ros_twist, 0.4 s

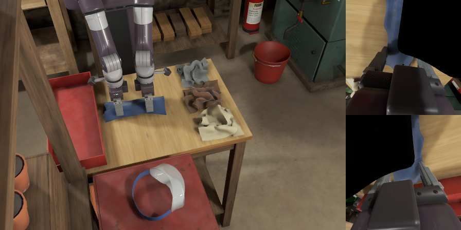R 516 -79 828, -1 0 -100, 100 -9 -1, 80. L 528 41 829, 0 0 -100, -100 8 0, 82. Base. Camera 1568 -89 1874, -66 15 -74, 25 97 -3

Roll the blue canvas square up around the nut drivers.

right_twist: {linear: {x: -0.001, y: 0.001, z: -0.022}, angular: {x: 0.00, y: 0.00, z: 0.00}}
right_gripper: {position: 0.080}
left_twist: {linear: {x: 0.000, y: 0.000, z: -0.025}, angular: {x: 0.00, y: 0.00, z: 0.00}}
left_gripper: {position: 0.082}
cmd_vel: {linear: {x: 0.000, y: 0.000}, angular: {z: 0.000}}
